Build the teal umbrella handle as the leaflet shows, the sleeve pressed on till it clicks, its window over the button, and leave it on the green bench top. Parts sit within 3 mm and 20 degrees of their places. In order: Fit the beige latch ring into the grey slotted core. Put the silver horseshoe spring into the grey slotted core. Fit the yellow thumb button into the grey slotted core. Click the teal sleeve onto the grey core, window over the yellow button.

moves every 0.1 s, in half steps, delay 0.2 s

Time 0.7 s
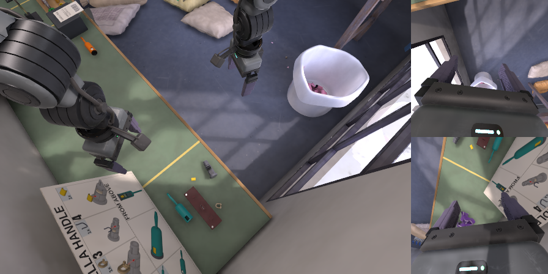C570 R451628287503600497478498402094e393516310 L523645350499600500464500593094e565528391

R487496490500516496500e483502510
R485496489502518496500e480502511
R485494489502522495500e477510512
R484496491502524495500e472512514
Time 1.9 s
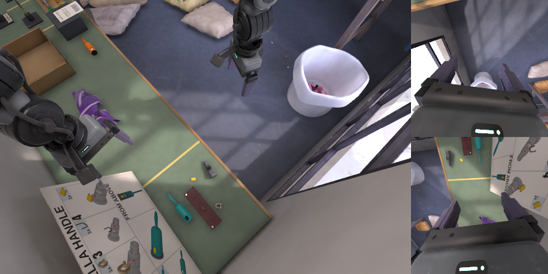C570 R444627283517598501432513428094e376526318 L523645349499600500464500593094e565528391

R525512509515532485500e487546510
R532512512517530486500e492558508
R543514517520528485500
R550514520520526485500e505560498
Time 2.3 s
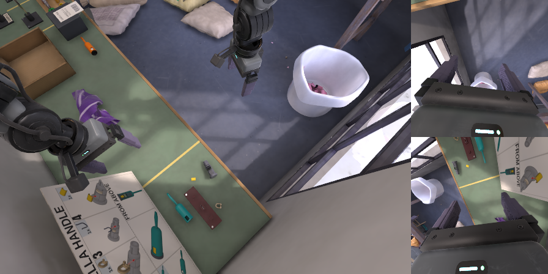C570 R448629284529596505419527449094e372535321 L523645349499600500464500593094e565528391

R563510521522524485500e514540493
R572504521522522485500e519548491
R580502526524520484500e528556486
R587496530525518487500e536552483
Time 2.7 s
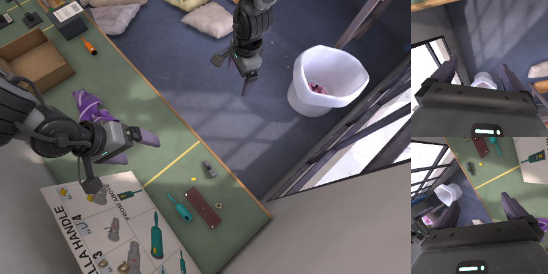C570 R460632289541590514415543471094e373549320 L523645349499600500464500593094e565528391

R594490530525514489500e545548478
R599484533524510491500e552544475
R602478536523506493500e560536472
R603472539522504494500e568530471
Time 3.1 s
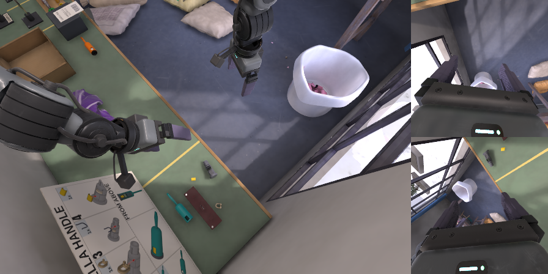C570 R480631296551582525417555492094e380560317 L523645349499600500464500593094e565528391

R600468542521502496500e573520469
R599462543520498500500e578508467
R595456546516496503500e581496466
R589454546513496506500e582488468
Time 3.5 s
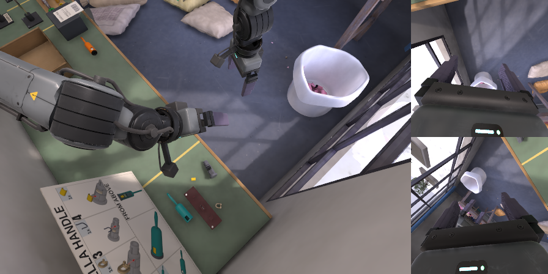C570 R503624305555575537418558503094e395567310 L523645350499600500464500593094e565528391

R583454545510496507500e583480471
R577452545507496510500e584470473
R568452543503496512500e584462478
R562452543501494513500e582452482
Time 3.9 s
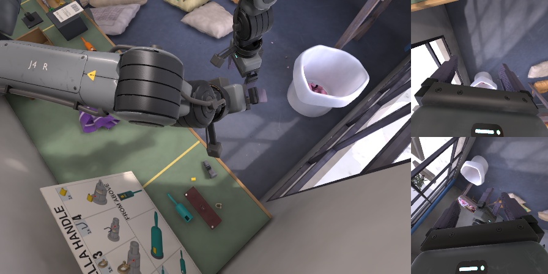C570 R522614315550574546416553506094e414565303 L523645350500600500464500593094e565528391

R555454539498496514500e581446485
R546456534495498517500e576442492
R540458528490500518500e571436496
R534460522488500517500e565432502
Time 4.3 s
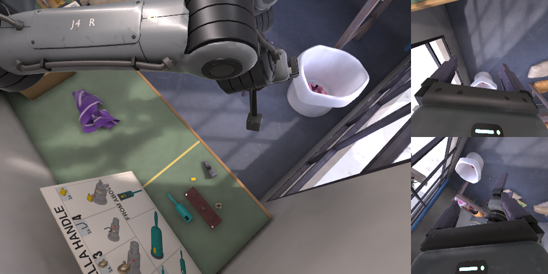C570 R535604324540579547410543503094e432555299 L523645349499600500464500593094e565528391

R530462517486502516500e559426504
R525464513486504518500e557426510
R520464509484506517500e552424516
R516464503481508513500e544428519
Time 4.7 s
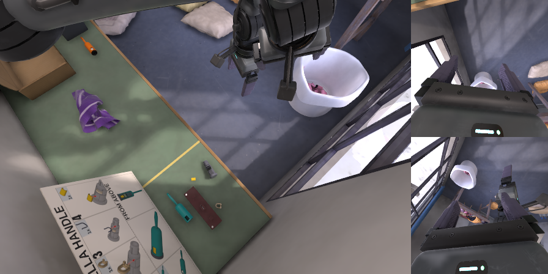C570 R543595329529588538405531501094e447539299 L523645349499600500464500593094e565529391

R512466497481510513500e539434521
R510466493481510513500e537436525
R508468492480510511500e532438527
R507468490481512509500e525438528
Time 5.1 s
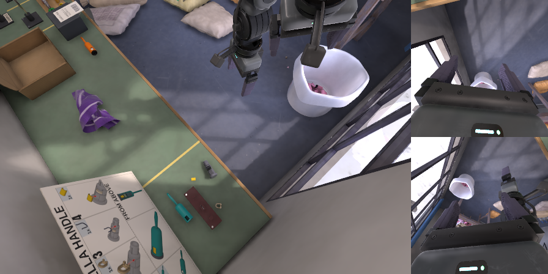C570 R546587329521595524402521503094e457524304 L523645349499600500464500593094e565528391

R506468487482512507500e522442529
R504470486482512507500e519446530
R501472487484510506500e517456527
R501474487485510504500e513462525
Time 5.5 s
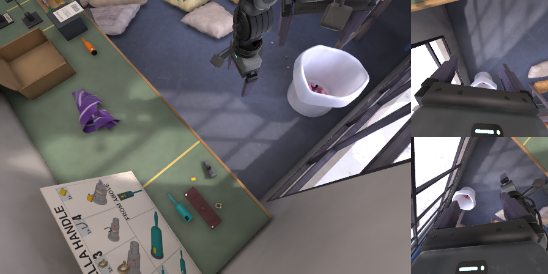C570 R547580327516598508402515510094e463510310 L523645349499600500464500593094e565528391

R499476487485510504500e511464525
R500478489488508503500e510470522
R500480489490508502500e507476518
R500484491492506503500e506480516
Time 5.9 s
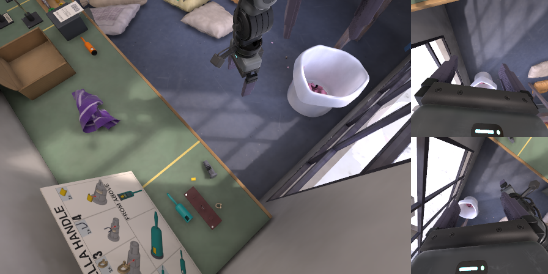C570 R548574324512599495402513516094e466501316 L523645350499600500464500593094e565528391

R499488493493504501500e504486511
R500494496e501490507
R501498498498502499500
R500498500
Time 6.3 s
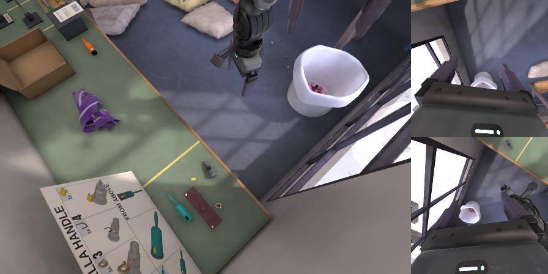C570 R547571322511599489403513519094e467497319 L524645349499600500464500593094e565528391

hold
hold
hold
B500498495
B500494483
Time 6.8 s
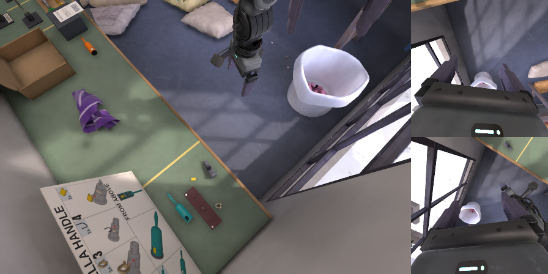C570 R547571322511599489403513520094e467496319 L523645349499600500464500593094e565528391

B500488469
B500483457
B501479446
B502476437
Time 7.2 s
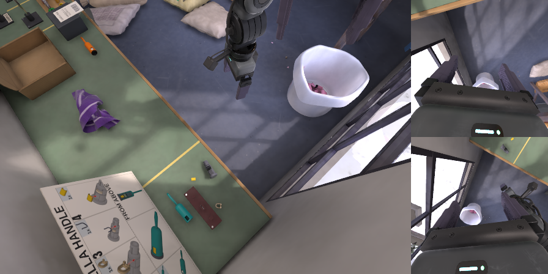C570 R540571317511599488404513524094e460496318 L518645345499600500469500595094e561528385

B504474431
B505473428
B505473428
B505474431
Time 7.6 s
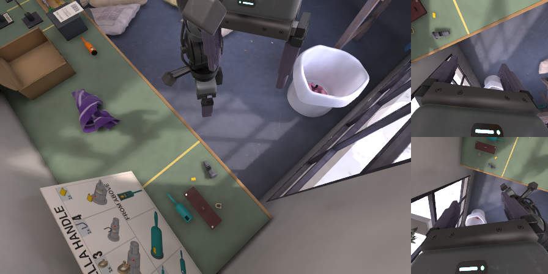C570 R510571298508599486410513542094e431496314 L493645330499600500487500599094e543528361

B505476436
B504479443
B503482453
B503487465
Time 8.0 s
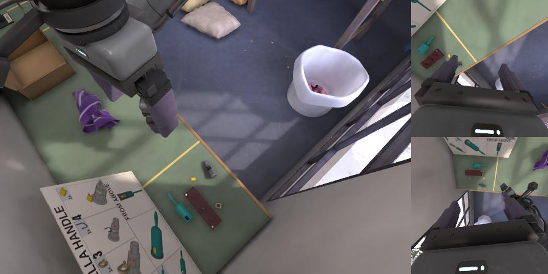C570 R473571283505599485421513560094e399496316 L463645318499600500509500600094e518528338

B502492478
B501497491
hold
hold
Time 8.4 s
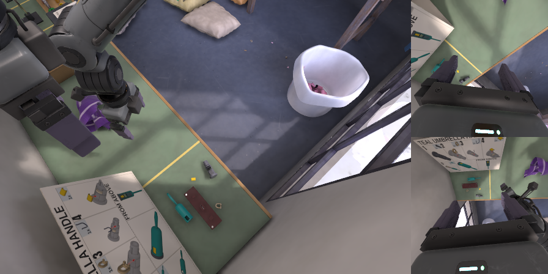C570 R451571279504599484429513569094e382496320 L446645315499600500520500598094e503528328

hold
hold
R501502498500500500460 L521496481500474500460
R503502497500500500460e505492504 L546494461500446500460
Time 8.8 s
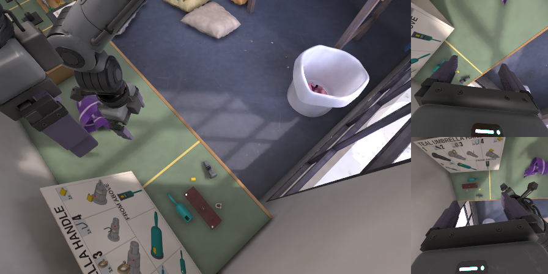C570 R451571279503599484429513569094e382496320 L446645315499600500520500598094e503528328

R505504498500500500460e508488508 L562492449500426500460
R503504499e506488507 L567494447500414500500
R502506496500500500460e507492505 L567496447500408500500
R504504495500500500460e507492505 L566496444500408500460
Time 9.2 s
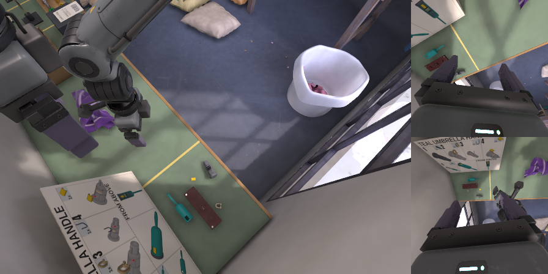C570 R452571278503599484429513569083e383495320 L454644307499600500485500599094e511530327

R503506497e507492505 L565498446500408500460
R503506499e505492504 L565500446500408500473
R501508498 L563502447500408500500
R501508498 L563504447500408500500
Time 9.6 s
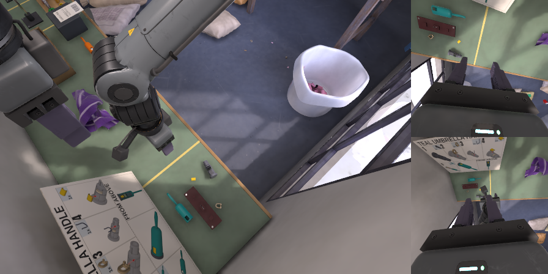C570 R453573277503599485429513569028e385493322 L469643296500600500424500565054e523534329

R501506498 L564504445500408500500
R501506498 L565504446500408500500
R501506498 L565506446500408500500
R500506500 L563508447500408500500
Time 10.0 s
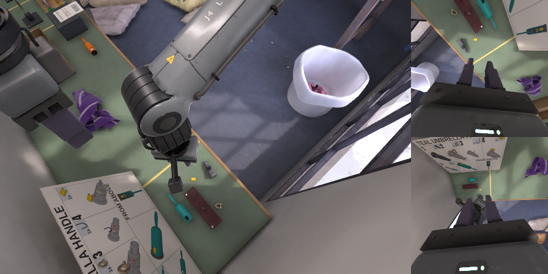C570 R453574277503599485429513569028e385493321 L484644284500600500400500499029e530540330

R500506500 L563510447500408500500
R500506500 L565512446500408500500
R500504500 L563512447500410500500
R500504500 L559512450501414498500
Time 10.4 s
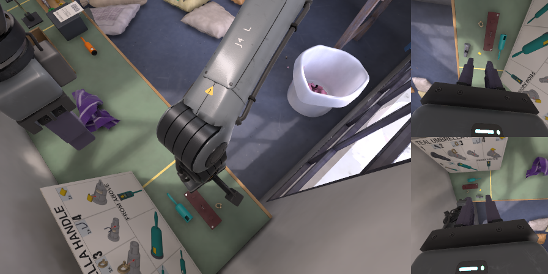C570 R453576277503599484429513569028e386494321 L498645272499600500425500433029e531547331

R500504500 L549512458501430498500
L534510471498450499500
R500502500 L518506484498474499500
hold
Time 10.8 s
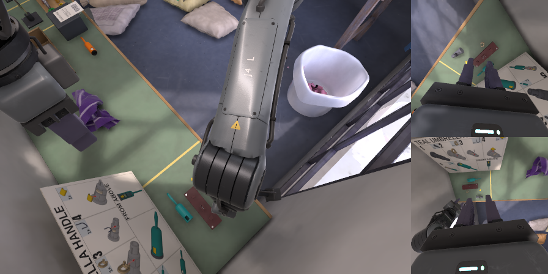C570 R453577277503599484429513569028e386494321 L511648261500600501480501402029e520554329

R498500499
L501498498
hold
L500500500e507496499
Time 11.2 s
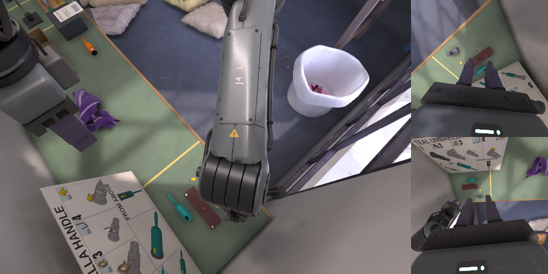C570 R453577277503599485429513569028e386494321 L513649259500600500491500400029e515556329

R500506500e501504503 L500508500e507502499
R500518500e501516503 L500518500e503516499
R499530502e500530500 L500530500e500530500
R501540503e501540498 L500540500e497540501
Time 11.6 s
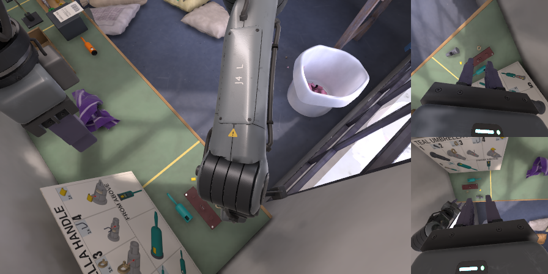C570 R453577277503599484429513569028e386494321 L514650259500600500491500400029e516556329

R502550501e499546497 L500550500e491550500
R500552500500498500500e499548497 L500552500e489552500
R498548499e499546497 L500548500e494548499
R501542498e500542500 L500542500e500542500
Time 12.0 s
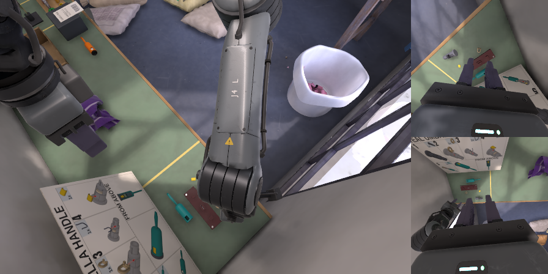C570 R453586277503599485429513569028e386503320 L514658259500600500491500400029e515565329

R500540500e500540500 L500540500e500540500
R500536500e500538500 L500538500e503538499
R500536500e502538501 L500538500e503538499
R500538500e502538501 L501538498e502538501
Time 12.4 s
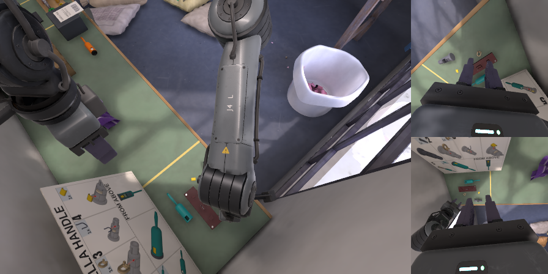C570 R453596277503599485428513568028e385513320 L514668259500600500491500400029e514575329

R500542500e500540500 L500540500e498542499
R500542500e500542500 L500540500e498542499
R500542500e500542500 L500542500e500542500
R500540500e500540500 L500542500e502540501
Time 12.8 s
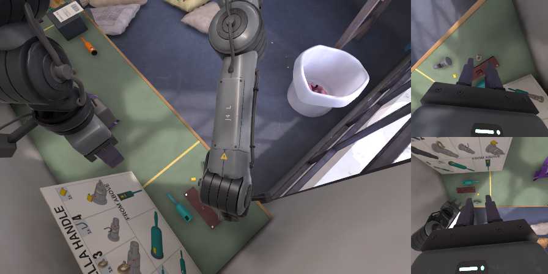C570 R453605277503599485428513568028e386521320 L514677259500600500491500400029e514583329

R500536500e500538500 L500538500e504538500
R500528500e501534503 L500528500e512530499
R500516500e500524504 L500516500e512520499
Le504508500
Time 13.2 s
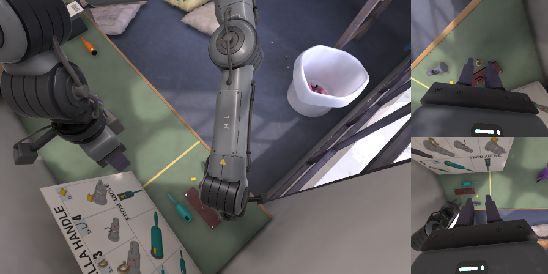C570 R453614277503599485428513568028e386531320 L514686259500600500491500400029e514592329

hold
hold
R500504500
hold
